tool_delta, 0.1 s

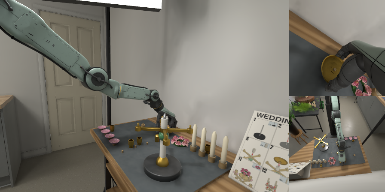R 144 378 922, 0 100 0, 89 0 46, 92, tips 20 0 150, 30 111 150, 8 112 150, -14 50 69. Base. Camera 1277, 0 18 98, 100 -3 0

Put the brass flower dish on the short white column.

R500500497500500500485t501525501i499485501m500487499r500501498 B500500500
